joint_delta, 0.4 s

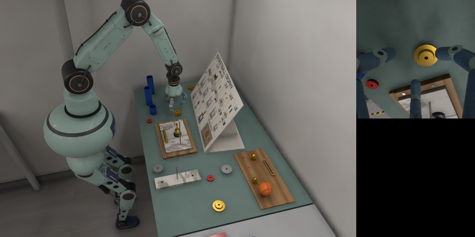R joints -12 40 114 5 22 62, 412 104 57, -4 5 -100, 56 -82 -6, 64, tips 0 -40 142, 35 20 142, -34 20 142. Torso joints 291. Base. Camera 213 -1072 1010, 14 74 -66, 97 -22 -4

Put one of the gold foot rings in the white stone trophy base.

R502565477513457485495t500502498i495497493m505497493 B500500500
